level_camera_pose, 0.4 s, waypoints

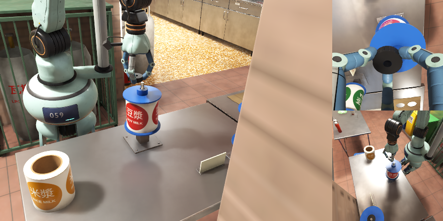R -85 363 834, -1 100 1, 17 -1 98, 37, tips 0 -26 146, 23 13 146, -23 13 146. Camera 659, 2 51 86, 100 -4 0
R479591459499600501517499598037t500500500i500500500m500500500

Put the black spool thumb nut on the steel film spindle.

R481591464499600501451498587022t500517493i479488489m521488489
